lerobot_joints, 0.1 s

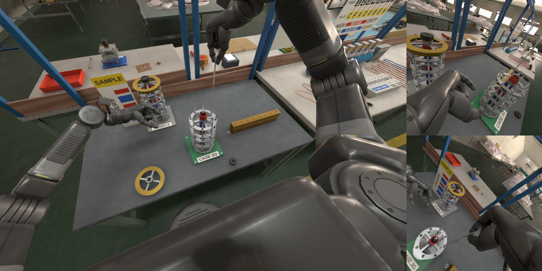R joints 83 51 -45 110 75 -95 30, 469 -224 472, 5 2 -100, 94 34 6, 0, tips 15 36 124, 17 52 125, 6 44 66, -10 41 59, -22 41 53. L joints 51 32 -52 83 101 -52 14, 499 15 242, -41 -71 -58, -87 50 0, 29, tips 15 -16 125, 15 -76 125, 6 -44 74, -10 -40 66, -21 -39 60. Torso joints 344. Base. Head -21 54. Camera 65 -27 686, 53 -21 -82, -36 -93 0
{"right_j1.pos": 83.0, "right_j2.pos": 51.2, "right_j3.pos": -44.6, "right_j4.pos": 109.6, "right_j5.pos": 75.3, "right_j6.pos": -95.0, "right_j7.pos": 30.1, "right_grip.pos": 0, "right_thumb_x.pos": 15.0, "right_thumb_y.pos": 35.9, "right_thumb_z.pos": 123.9, "right_index_x.pos": 16.6, "right_index_y.pos": 51.8, "right_index_z.pos": 125.3, "right_middle_x.pos": 6.2, "right_middle_y.pos": 44.0, "right_middle_z.pos": 66.4, "right_ring_x.pos": -9.9, "right_ring_y.pos": 40.6, "right_ring_z.pos": 59.2, "right_little_x.pos": -21.7, "right_little_y.pos": 40.7, "right_little_z.pos": 53.5, "left_j1.pos": 51.0, "left_j2.pos": 32.0, "left_j3.pos": -52.2, "left_j4.pos": 83.2, "left_j5.pos": 101.2, "left_j6.pos": -52.2, "left_j7.pos": 13.9, "left_grip.pos": 30, "left_thumb_x.pos": 14.9, "left_thumb_y.pos": -16.3, "left_thumb_z.pos": 124.6, "left_index_x.pos": 15.3, "left_index_y.pos": -76.4, "left_index_z.pos": 125.1, "left_middle_x.pos": 6.1, "left_middle_y.pos": -43.7, "left_middle_z.pos": 74.1, "left_ring_x.pos": -9.6, "left_ring_y.pos": -40.3, "left_ring_z.pos": 65.8, "left_little_x.pos": -21.0, "left_little_y.pos": -38.9, "left_little_z.pos": 59.7, "t1.pos": 344.5, "forward.pos": 0.0, "left.pos": 0.0, "turn_left.pos": 0.0, "pan.pos": -21.0, "tilt.pos": 54.4}

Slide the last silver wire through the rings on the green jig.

{"right_j1.pos": 82.9, "right_j2.pos": 51.3, "right_j3.pos": -44.6, "right_j4.pos": 109.5, "right_j5.pos": 75.3, "right_j6.pos": -95.0, "right_j7.pos": 30.0, "right_grip.pos": 0, "right_thumb_x.pos": 15.8, "right_thumb_y.pos": 41.9, "right_thumb_z.pos": 122.2, "right_index_x.pos": 17.4, "right_index_y.pos": 45.7, "right_index_z.pos": 123.5, "right_middle_x.pos": 6.1, "right_middle_y.pos": 44.0, "right_middle_z.pos": 66.3, "right_ring_x.pos": -9.9, "right_ring_y.pos": 40.7, "right_ring_z.pos": 59.1, "right_little_x.pos": -21.4, "right_little_y.pos": 40.8, "right_little_z.pos": 53.3, "left_j1.pos": 51.0, "left_j2.pos": 31.9, "left_j3.pos": -52.2, "left_j4.pos": 83.2, "left_j5.pos": 101.2, "left_j6.pos": -52.2, "left_j7.pos": 13.9, "left_grip.pos": 30, "left_thumb_x.pos": 14.9, "left_thumb_y.pos": -16.4, "left_thumb_z.pos": 124.6, "left_index_x.pos": 15.2, "left_index_y.pos": -76.4, "left_index_z.pos": 125.1, "left_middle_x.pos": 6.1, "left_middle_y.pos": -43.7, "left_middle_z.pos": 74.3, "left_ring_x.pos": -9.7, "left_ring_y.pos": -40.4, "left_ring_z.pos": 65.1, "left_little_x.pos": -20.8, "left_little_y.pos": -38.8, "left_little_z.pos": 59.8, "t1.pos": 344.5, "forward.pos": -0.1, "left.pos": 0.2, "turn_left.pos": 0.0, "pan.pos": -21.0, "tilt.pos": 54.4}
